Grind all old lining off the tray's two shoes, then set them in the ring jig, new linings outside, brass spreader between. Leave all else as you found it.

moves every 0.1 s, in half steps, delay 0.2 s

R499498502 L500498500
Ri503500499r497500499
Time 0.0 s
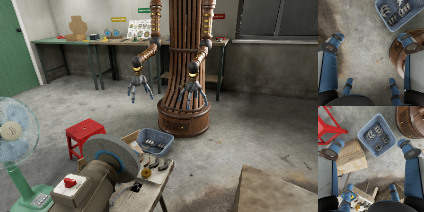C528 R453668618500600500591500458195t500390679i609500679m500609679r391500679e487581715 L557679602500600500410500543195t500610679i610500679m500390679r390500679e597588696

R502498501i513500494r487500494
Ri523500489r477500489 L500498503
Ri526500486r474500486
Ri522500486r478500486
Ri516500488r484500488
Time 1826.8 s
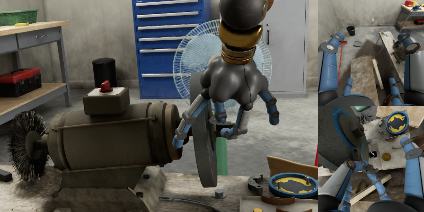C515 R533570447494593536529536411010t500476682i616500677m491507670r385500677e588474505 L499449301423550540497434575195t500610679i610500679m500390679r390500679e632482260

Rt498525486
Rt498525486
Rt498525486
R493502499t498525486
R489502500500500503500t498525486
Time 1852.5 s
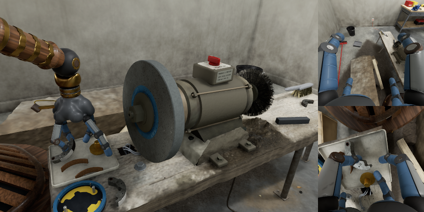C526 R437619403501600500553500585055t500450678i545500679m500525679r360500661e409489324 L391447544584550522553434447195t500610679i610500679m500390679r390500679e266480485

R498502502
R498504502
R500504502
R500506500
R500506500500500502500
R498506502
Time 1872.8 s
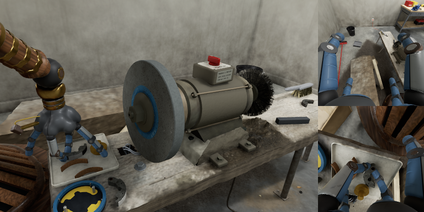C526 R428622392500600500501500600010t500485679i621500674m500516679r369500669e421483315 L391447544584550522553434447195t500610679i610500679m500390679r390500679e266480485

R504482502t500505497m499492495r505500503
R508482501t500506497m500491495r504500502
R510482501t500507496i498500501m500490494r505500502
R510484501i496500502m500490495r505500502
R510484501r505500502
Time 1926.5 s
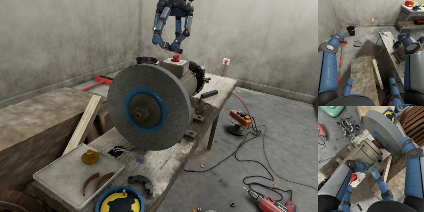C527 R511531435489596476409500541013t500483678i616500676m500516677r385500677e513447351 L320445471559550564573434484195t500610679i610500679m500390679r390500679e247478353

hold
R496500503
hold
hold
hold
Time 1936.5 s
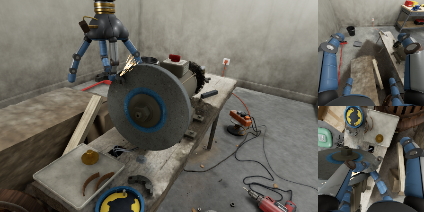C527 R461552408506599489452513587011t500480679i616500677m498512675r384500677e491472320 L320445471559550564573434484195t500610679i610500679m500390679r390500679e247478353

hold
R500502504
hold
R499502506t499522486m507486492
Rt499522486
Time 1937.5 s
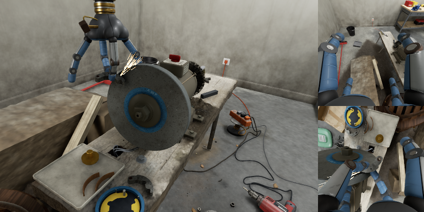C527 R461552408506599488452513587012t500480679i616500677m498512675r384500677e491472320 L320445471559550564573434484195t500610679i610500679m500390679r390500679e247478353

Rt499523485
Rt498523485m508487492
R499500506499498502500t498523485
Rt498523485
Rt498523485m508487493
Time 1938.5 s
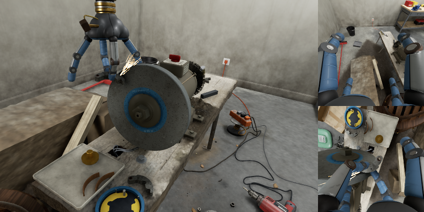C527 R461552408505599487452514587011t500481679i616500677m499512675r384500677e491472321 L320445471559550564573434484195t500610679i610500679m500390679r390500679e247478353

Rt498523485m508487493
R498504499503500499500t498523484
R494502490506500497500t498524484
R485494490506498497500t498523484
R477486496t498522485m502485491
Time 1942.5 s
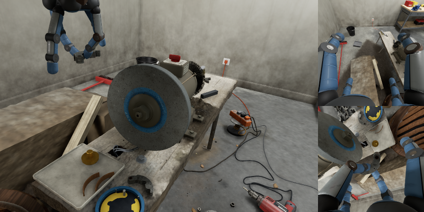C527 R447531389504600509403502525008t500487676i616500677m500515677r384500677e506455303 L320445471559550564573434484195t500610679i610500679m500390679r390500679e247478353

Rt501513493
hold
hold
hold
hold
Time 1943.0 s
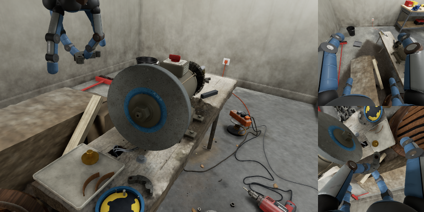C527 R447531389504600509403502525008t500486677i616500677m500514677r384500677e506455303 L320445471559550564573434484195t500610679i610500679m500390679r390500679e247478353

hold
hold
hold
hold
hold
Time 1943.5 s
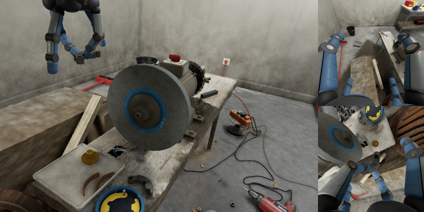C527 R447531389504600509403502525008t500486677i616500677m500514677r384500677e506455303 L320445471559550564573434484195t500610679i610500679m500390679r390500679e247478353

hold
hold
hold
hold
hold
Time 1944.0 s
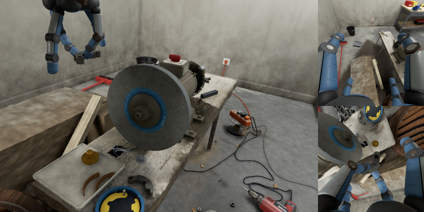C527 R447531389504600509403502525008t500486677i616500677m500514677r384500677e506455303 L320445471559550564573434484195t500610679i610500679m500390679r390500679e247478353

hold
hold
Rt500513492m499473481
hold
hold
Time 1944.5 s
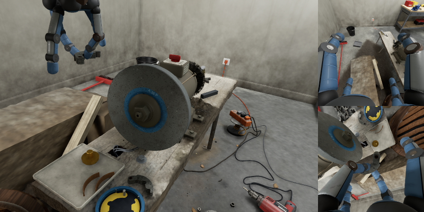C527 R447531389504600509403502525008t500486677i616500677m500514677r384500677e506455303 L320445471559550564573434484195t500610679i610500679m500390679r390500679e247478353

hold
hold
hold
hold
hold
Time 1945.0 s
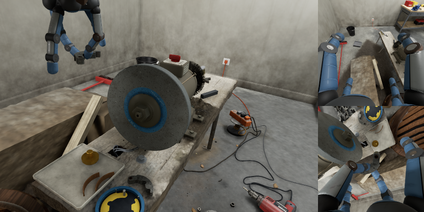C527 R447531389504600509403502525008t500486677i616500677m500514677r384500677e506455303 L320445471559550564573434484195t500610679i610500679m500390679r390500679e247478353

hold
hold
hold
hold
Rm499472480
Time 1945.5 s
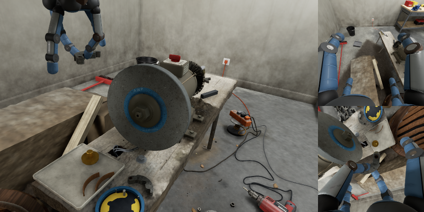C527 R447531389504600509403502525008t500486677i616500677m500514677r384500677e506455303 L320445471559550564573434484195t500610679i610500679m500390679r390500679e247478353

hold
hold
hold
hold
hold
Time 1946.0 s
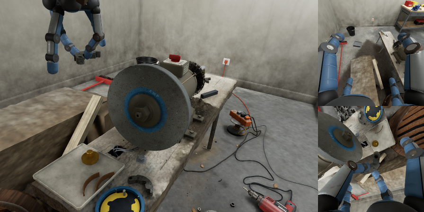C527 R447531389504600509403502525008t500486677i616500677m500514677r384500677e506455303 L320445471559550564573434484195t500610679i610500679m500390679r390500679e247478353

hold
hold
hold
hold
hold
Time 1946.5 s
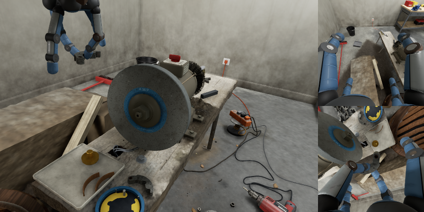C527 R447531389504600509403502525008t500486677i616500677m500514677r384500677e506455303 L320445471559550564573434484195t500610679i610500679m500390679r390500679e247478353

hold
hold
hold
hold
hold
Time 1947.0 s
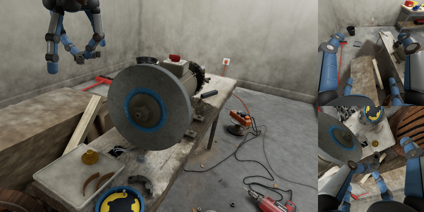C527 R447531389504600509403502525008t500486677i616500677m500514677r384500677e506455303 L320445471559550564573434484195t500610679i610500679m500390679r390500679e247478353

hold
hold
hold
hold
hold
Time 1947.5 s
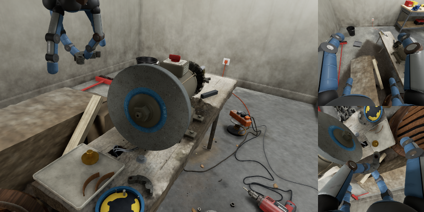C527 R447531389504600509403502525008t500486677i616500677m500514677r384500677e506455303 L320445471559550564573434484195t500610679i610500679m500390679r390500679e247478353

hold
hold
Rt500512493m499472479
hold
hold
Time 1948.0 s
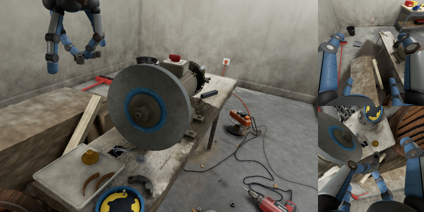C527 R447531389504600509403502525008t500486677i616500677m500514677r384500677e506455303 L320445471559550564573434484195t500610679i610500679m500390679r390500679e247478353

hold
hold
Rt500514491m500474481
hold
R499500506
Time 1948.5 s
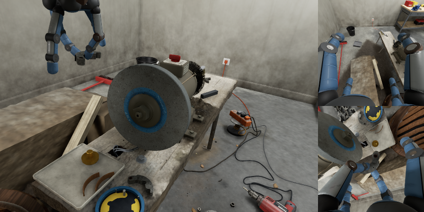C527 R447531389504600509403502525008t500485678i616500677m500512676r384500677e506455303 L320445471559550564573434484195t500610679i610500679m500390679r390500679e247478353

R517494539490518501500
R543486580478542506500
R562484600473546508500
R574488598474538506500t500515491m500475482e484528584
R584496580479520505500e527480576
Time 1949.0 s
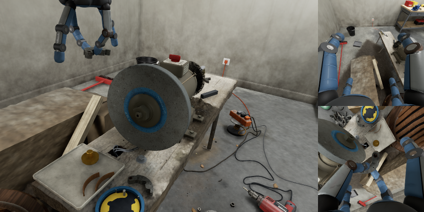C527 R455529402500600495411503546008t500484678i616500677m500512676r384500677e500464315 L320445471558550564573434484195t500610679i610500679m500390679r390500679e247478353

R593502564488502505500e556446556
R600506555493490505500e552444538
R599508552494488506500
R599508552494488506500e519474531
R598508551493488508500e516478538
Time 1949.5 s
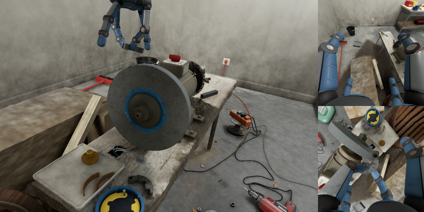C527 R480529419494598481413504549008t500484678i616500677m500512676r384500677e509456333 L320445471558550564573434484195t500610679i610500679m500390679r390500679e247478353

R583516543496490507500
R561526534498492504500
R536530522
R511532513500498500500
R499524515
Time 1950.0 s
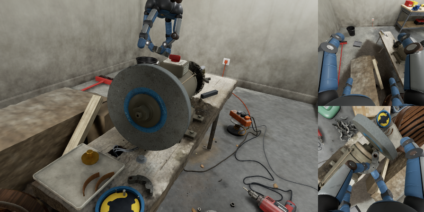C527 R500534429489596476409500541008t500484678i616500677m500512676r384500677e511451344 L320445471558550564573434484195t500610679i610500679m500390679r390500679e247478353

R496510525m500476483
R499502531
R503500531
R513502530501500498500
R520502527
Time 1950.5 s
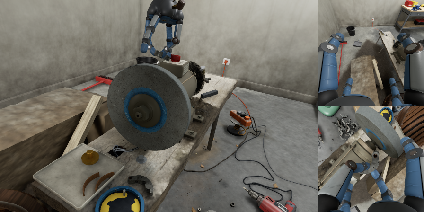C527 R500537434489596476409500541008t500484678i616500677m500512676r396499681e510451351 L320445471559550564573434484195t500610679i610500679m500390679r390500679e247478353

R523500521
R520494513
R516480504
R512462500
R520466488
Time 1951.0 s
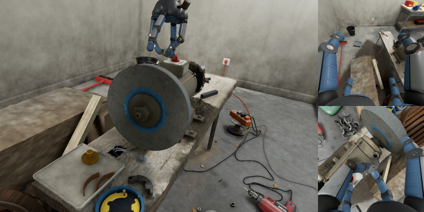C527 R505535439489596476409500541008t500484678i616500677m500512676r386501678e511448355 L320445471558550564573434484195t500610679i610500679m500390679r390500679e247478353

R540488472
R540502472
R521502486
hold
hold
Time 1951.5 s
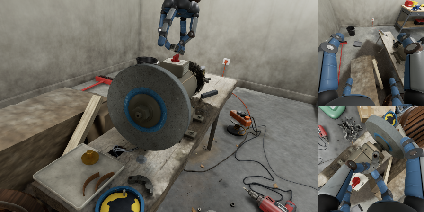C527 R513531433489597476409500541008t500484678i616500677m500512676r385500677e514445349 L320445471559550564573434484195t500610679i610500679m500390679r390500679e247478353

Rt500516490m500477484
hold
hold
hold
hold
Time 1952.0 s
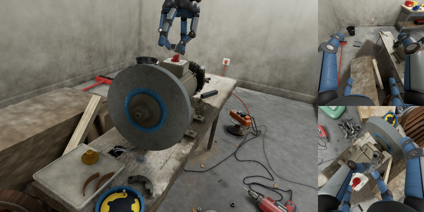C527 R513531434489596476409500541008t500485677i616500677m500512676r385500677e514445349 L320445471559550564573434484195t500610679i610500679m500390679r390500679e247478353

hold
hold
hold
R497518501
R496534503
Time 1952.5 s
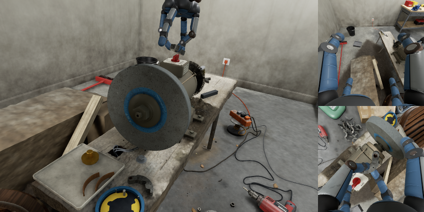C527 R513531434489596476409500541008t500485677i616500677m500512676r385500677e514445349 L320445471559550564573434484195t500610679i610500679m500390679r390500679e247478353

R493532508
R491518516
R486508522
R480502521
R474502518
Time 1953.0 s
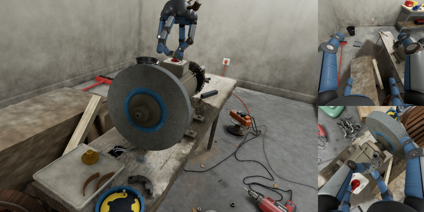C527 R512537436489596476409500541008t500485677i616500677m500512676r386497677e512447353 L320445471559550564573434484195t500610679i610500679m500390679r390500679e247478353

R469502515
R465500510
R461500504
R463498500
R474490497
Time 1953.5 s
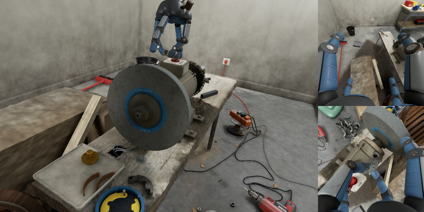C527 R506537438489596476410501544008t500485677i616500677m500512676r383491676e511448354 L320445471559550564573434484195t500610679i610500679m500390679r390500679e247478353

R491470500
R503454504
R503466504
hold
R499500502
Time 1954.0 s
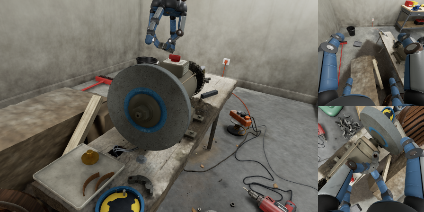C527 R503530438490597476409500541008t500485677i616500677m500512676r384500677e512446353 L320445471559550564573434484195t500610679i610500679m500390679r390500679e247478353

hold
hold
hold
hold
R452498471503504495500t500517490m500478485e492528452
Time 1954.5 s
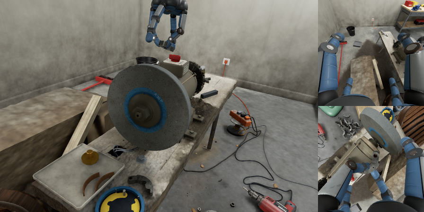C527 R503530438489596476409500541008t500485677i616500677m500512676r384500677e512446353 L320445471559550564573434484195t500610679i610500679m500390679r390500679e247478353

R406496439507510492500
R385496426508512490500
R387494427508512490500
R386496429507512492500
R386498429507512492500
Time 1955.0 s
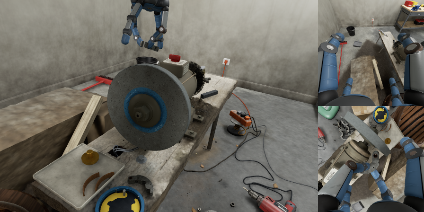C527 R479528422496599484413504549008t500485678i616500677m500512676r384500677e508456336 L320445471559550564573434484195t500610679i610500679m500390679r390500679e247478353

R388508434505516491500
R390522442505520491500e485516460
R404552463506524489500e485512481
R423578483504528489500e465532490
R429592496503532490500e445548493
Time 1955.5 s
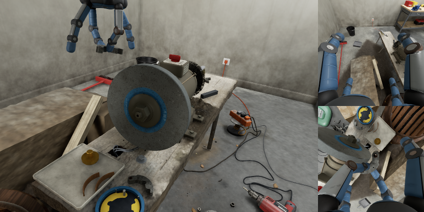C527 R452536407503600491424508565008t500485678i616500677m500512676r384500677e501465325 L320445471559550564573434484195t500610679i610500679m500390679r390500679e247478353

R437588498503530490500e446544491
R460554499503518495500e469524490
hold
R499500502500500500500
hold
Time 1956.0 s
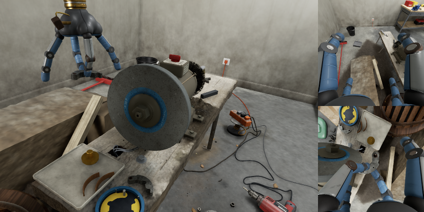C527 R442550407507599492438511577008t500485678i616500677m500512676r384500677e489474325 L320445471559550564573434484195t500610679i610500679m500390679r390500679e247478353

hold
hold
hold
hold
hold
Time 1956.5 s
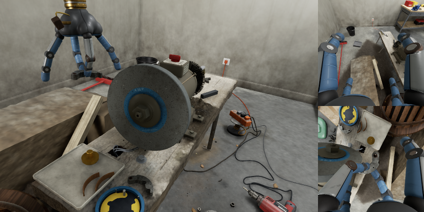C527 R442550407507599492437511577008t500485678i616500677m500512676r384500677e489474325 L320445471559550564573434484195t500610679i610500679m500390679r390500679e247478353

R517516498492492493500
R536530492483484489500
R543534492482482488500
R538530493485486490500
R530522496491492495500
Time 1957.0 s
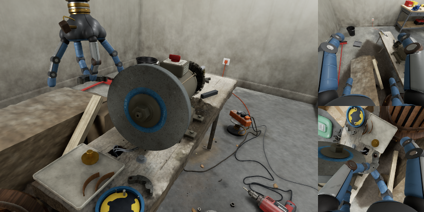C527 R450556405516597483431523568008t500485678i616500677m500512676r384500677e491473330 L320445471558550564573434484195t500610679i610500679m500390679r390500679e247478353

R523514496
R513508498
R502504501
hold
hold
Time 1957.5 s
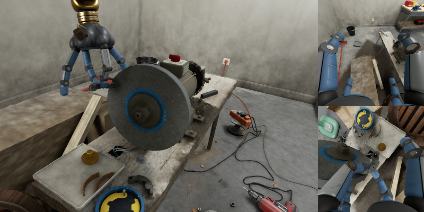C527 R454559404517597481430525566008t500485678i616500677m500512676r384500677e493472330 L320445471559550564573434484195t500610679i610500679m500390679r390500679e247478353

Rt500517489m500478486
hold
hold
hold
hold
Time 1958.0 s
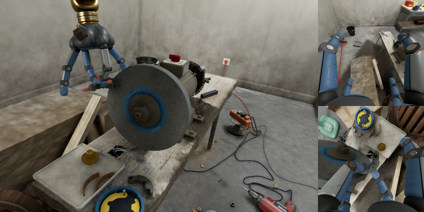C527 R454559404517597481430525566008t500485677i616500677m500513676r384500677e493472330 L320445471559550564573434484195t500610679i610500679m500390679r390500679e247478353

hold
hold
hold
hold
hold
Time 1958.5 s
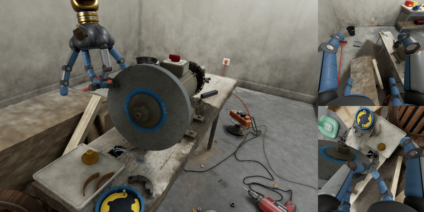C527 R454559404517597481430525566008t500485677i616500677m500513676r384500677e493472330 L320445471559550564573434484195t500610679i610500679m500390679r390500679e247478353

hold
hold
hold
hold
hold
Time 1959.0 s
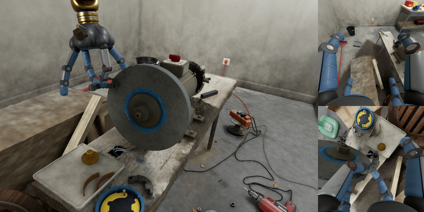C527 R454559404517597481430525566008t500485677i616500677m500513676r384500677e493472330 L320445471559550564573434484195t500610679i610500679m500390679r390500679e247478353

hold
hold
R499502506502500496500
R501502510505500496500
R501502510
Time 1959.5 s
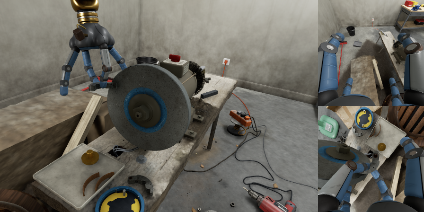C527 R454559404518597482430525567008t500485677i616500677m500513676r384500677e492472331 L320445471559550564573434484195t500610679i610500679m500390679r390500679e247478353

R502502508
R502502508
R502502508
R501502507
hold
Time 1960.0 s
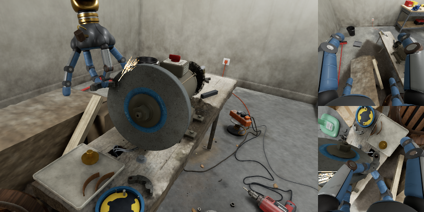C527 R455559406519597483430525567008t500485677i616500677m499513676r384500677e492472331 L320445471559550564573434484195t500610679i610500679m500390679r390500679e247478353

hold
hold
hold
hold
hold
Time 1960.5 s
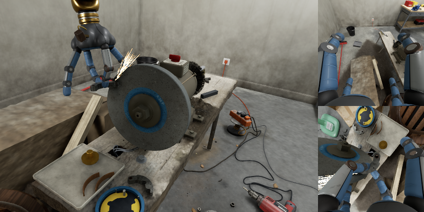C527 R455559406519597483430525567008t500485677i616500677m499513676r384500677e492472331 L320445471559550564573434484195t500610679i610500679m500390679r390500679e247478353

hold
hold
hold
Rm503478485
hold
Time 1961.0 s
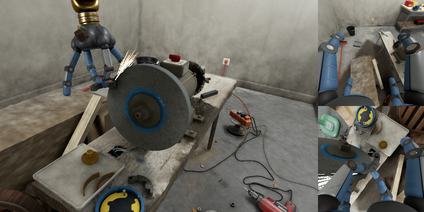C527 R455559406519597483430525567008t500485677i616500677m499513676r384500677e492472331 L320445471559550564573434484195t500610679i610500679m500390679r390500679e247478353

hold
hold
hold
hold
hold
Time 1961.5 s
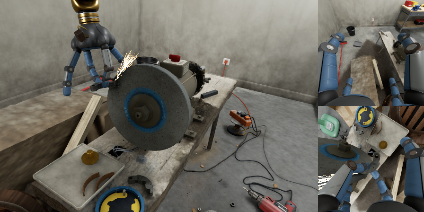C527 R455559406519597483430525567008t500485677i616500677m499513676r384500677e492472331 L320445471559550564573434484195t500610679i610500679m500390679r390500679e247478353

hold
hold
hold
hold
hold
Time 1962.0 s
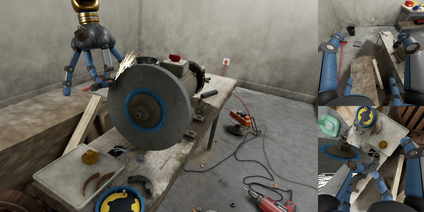C527 R455559406519597483430525567008t500485677i616500677m499513676r384500677e492472331 L320445471559550564573434484195t500610679i610500679m500390679r390500679e247478353

hold
hold
hold
hold
hold
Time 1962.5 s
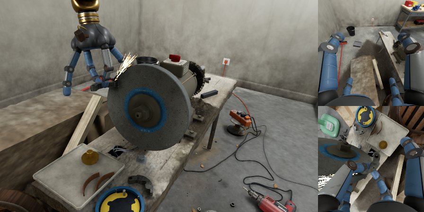C527 R455559406519597483430525567008t500485677i616500677m499513676r384500677e492472331 L320445471559550564573434484195t500610679i610500679m500390679r390500679e247478353

hold
hold
hold
hold
hold
